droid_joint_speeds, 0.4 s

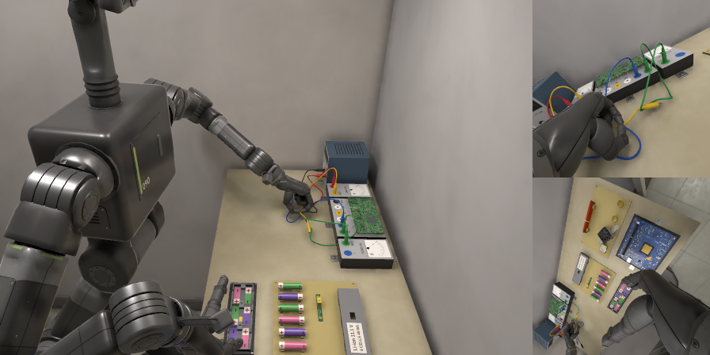R joints -11 49 30 133 91 -95 120, 301 -264 252, 19 94 -29, 23 -33 -92, 96, tips 15 -12 123, 21 106 124, 4 106 125, -13 107 122, -28 104 102. L joints -15 68 -20 115 8 -35 78, 383 359 22, 21 -17 -96, -96 -21 -17, 0, tips 18 -40 106, 19 -50 107, 7 -45 63, -10 -43 56, -22 -42 51. Torso joints 374. Base. Camera 441 -748 835, -13 84 -52, 99 16 1

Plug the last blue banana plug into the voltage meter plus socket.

[0.00, 0.00, 0.00, 0.00, 0.00, 0.00, 0.00, 0.00, 0.000, 0.000, 0.000, 0.000, 0.000, 0.000, 0.000, 0.000, 0.000, 0.000, 0.000, 0.000, 0.000, 0.000, 0.000, -0.89, 0.48, 0.55, 0.09, -0.18, 0.30, 0.58, 1.00, 0.000, 0.000, 0.000, 0.000, 0.000, 0.000, 0.000, 0.000, 0.000, 0.000, 0.000, 0.000, 0.000, 0.000, 0.000, -0.001, 0.000, 0.000, 0.000]
